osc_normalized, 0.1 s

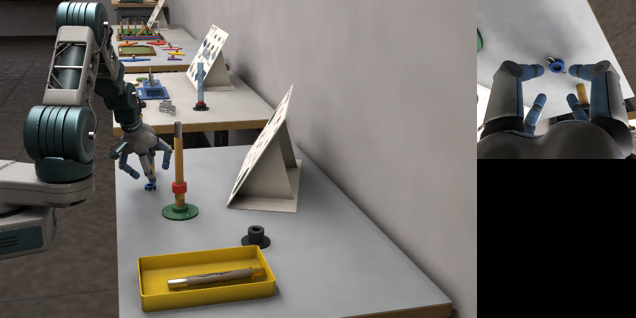R 472 299 62, 32 22 -92, 15 95 28, 68, tips 0 -43 158, 43 0 157, 0 43 157, -43 0 158. Base. Camera 107 -1155 642, 38 86 -35, 91 -40 1

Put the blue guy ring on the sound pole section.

[0.020, 0.015, -0.033, 0.000, 0.000, 0.000, 0.15, 0.000, 0.000, 0.000, 0.000, 0.000, 0.000, 0.000, 0.000, 0.000, 0.000, 0.000, 0.000, 0.000, 0.000, 0.000]
